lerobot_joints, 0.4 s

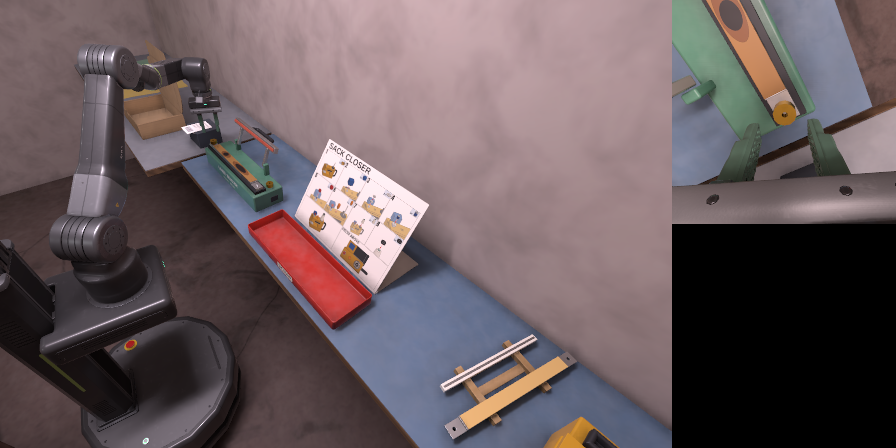R joints -56 52 47 0 81 160, 485 505 163, 0 0 -100, -97 25 0, 42. Torso joints 412. Base. Camera 263 -784 787, 40 62 -68, 86 -52 4
{"j1.pos": -55.6, "j2.pos": 52.1, "j3.pos": 47.4, "j4.pos": -0.1, "j5.pos": 80.7, "j6.pos": 159.9, "grip.pos": 38, "t1.pos": 412.2, "forward.pos": 0.0, "left.pos": 0.0, "turn_left.pos": 0.0}

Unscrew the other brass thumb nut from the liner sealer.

{"j1.pos": -55.6, "j2.pos": 53.9, "j3.pos": 50.2, "j4.pos": -0.1, "j5.pos": 76.0, "j6.pos": 160.0, "grip.pos": 38, "t1.pos": 412.2, "forward.pos": 0.1, "left.pos": 0.0, "turn_left.pos": 0.0}
